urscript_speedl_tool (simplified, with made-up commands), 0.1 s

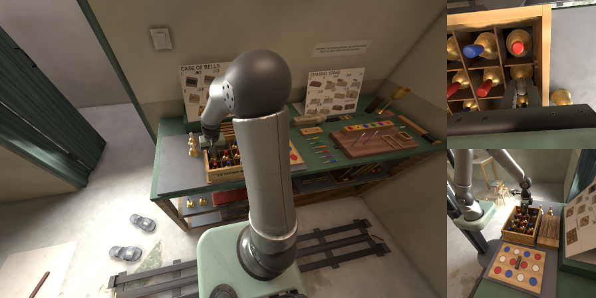R -50 595 451, 0 100 0, -98 0 -18, 16. Camera 702, 0 78 63, 100 0 0

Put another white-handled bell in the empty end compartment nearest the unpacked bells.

speedl(in_tool([-0.002, 0.002, 0.009, 0.00, 0.00, 0.00]), a=5)
rq_move(255)
